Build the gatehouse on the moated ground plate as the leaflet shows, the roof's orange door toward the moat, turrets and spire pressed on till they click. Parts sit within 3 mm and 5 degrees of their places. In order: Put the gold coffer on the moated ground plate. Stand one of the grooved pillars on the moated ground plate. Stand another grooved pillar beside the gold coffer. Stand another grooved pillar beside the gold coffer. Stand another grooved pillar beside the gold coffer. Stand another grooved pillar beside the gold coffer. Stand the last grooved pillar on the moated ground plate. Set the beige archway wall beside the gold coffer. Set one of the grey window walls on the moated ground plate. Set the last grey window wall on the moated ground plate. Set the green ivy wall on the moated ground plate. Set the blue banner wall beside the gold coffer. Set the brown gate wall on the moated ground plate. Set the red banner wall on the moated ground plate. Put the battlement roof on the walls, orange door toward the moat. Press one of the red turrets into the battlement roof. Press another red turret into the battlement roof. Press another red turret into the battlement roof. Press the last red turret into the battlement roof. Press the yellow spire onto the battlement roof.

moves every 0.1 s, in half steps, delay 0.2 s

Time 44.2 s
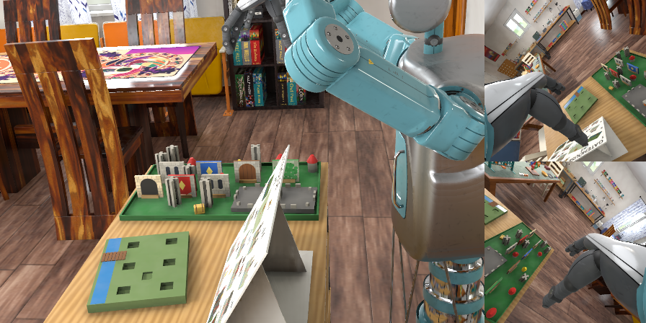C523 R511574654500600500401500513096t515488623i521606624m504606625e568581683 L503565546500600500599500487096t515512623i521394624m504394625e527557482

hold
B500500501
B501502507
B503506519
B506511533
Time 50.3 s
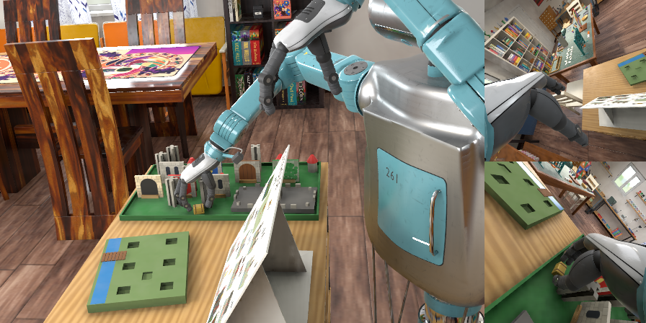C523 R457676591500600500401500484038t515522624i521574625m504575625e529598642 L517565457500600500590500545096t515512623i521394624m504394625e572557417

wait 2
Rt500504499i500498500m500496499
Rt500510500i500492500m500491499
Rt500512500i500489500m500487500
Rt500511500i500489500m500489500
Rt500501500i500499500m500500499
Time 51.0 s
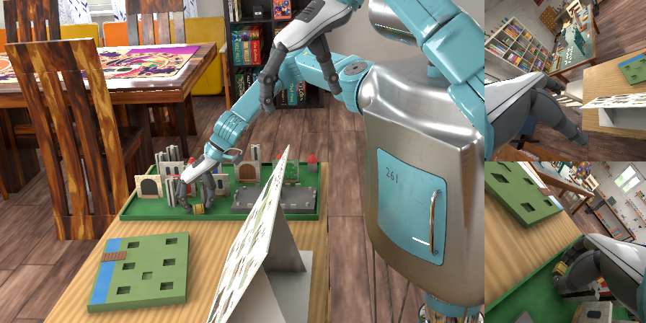C523 R457676591500600500401500484030t515525624i521570625m504570625e529598642 L517565457500600500590500545096t515512623i521394624m504394625e572557417

Rt500505498i500499499m500501499
Rt501510496i500497498m500500498
Rt501509497m500498499
Rt501509498i500493499m500495499
hold
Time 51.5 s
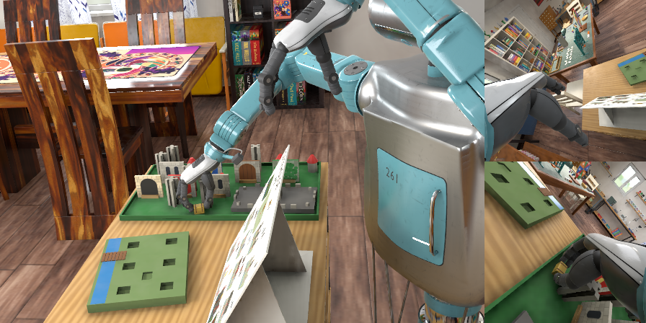C523 R457676591500600500401500484024t515528624i521568625m504568625e529598642 L517565457500600500590500545096t515512623i521394624m504394625e572557417

hold
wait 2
R499480496
R496460488500494500500
R487450459499478502500
R478450430498460506500
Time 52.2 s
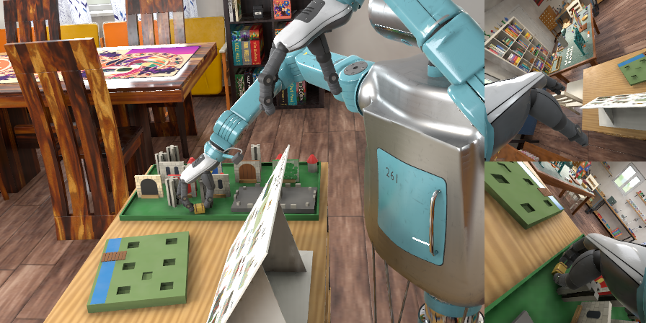C523 R457674591500600500401500484024t515528624i522566625m504566625e529598642 L517565457500600500590500545096t515512623i521394624m504394625e572557417

R474464414498450506500
R472480407498444506500
R471490409497442508500
R472496413497444508500
R475500416499444508500
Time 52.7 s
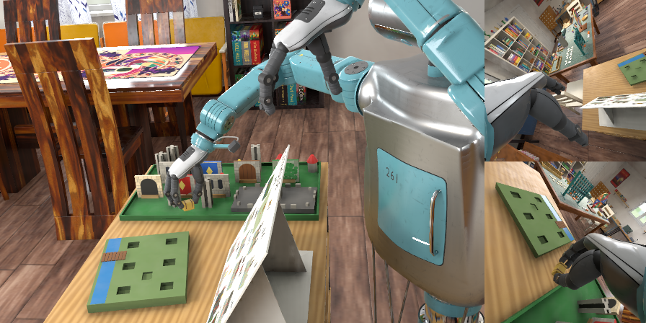C523 R452664573497600498413496450024t515528624i522566625m504566625e522600638 L517565457500600500590500545096t515512623i521394624m504394625e572557417

R474500418499442508500e442512454
R474498418497442508500
R472498418497442508500
R474502414500442506500
R471502411499444508500
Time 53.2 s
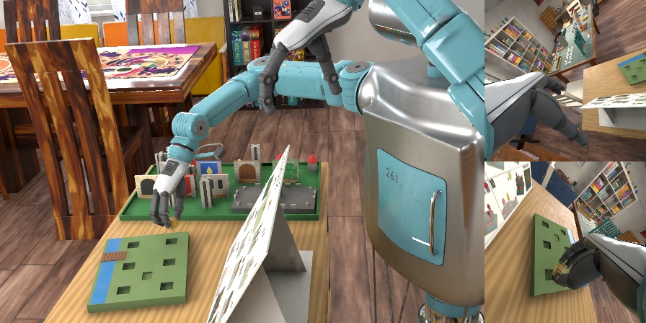C523 R444663549492599493451490413024t515528624i522566625m504566625e506604626 L517565457500600500590500545096t515512623i521394624m504394625e572557417

R470502406497446508500
R472504407497450508500
R476512419500464506500
R481520440501480504500
R490524469499492502500
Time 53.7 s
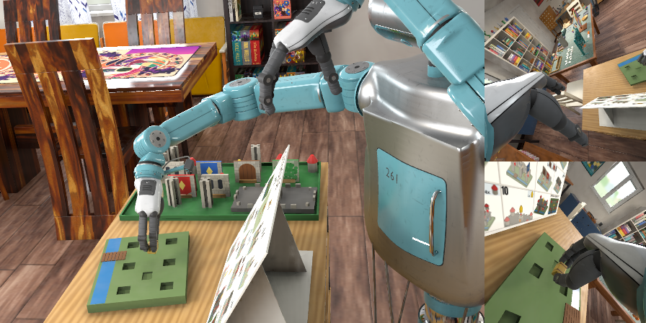C523 R437664525492599487501487401024t515528624i522566625m504566625e491611601 L517565457500600500590500545096t515512623i521394624m504394625e572557417

R497522490
R497516501
R499510502
R500506500
hold
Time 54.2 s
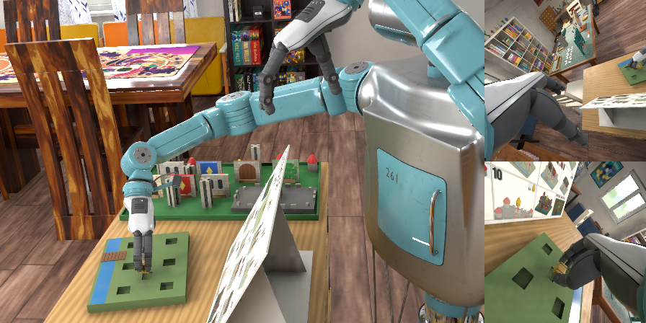C523 R434669516491599486510487401024t515528624i522566625m504566625e488615590 L517565457500600500590500545096t515512623i521394624m504394625e572557417

hold
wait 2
R500502500
R500506500501498498500
R500508500
R500508500
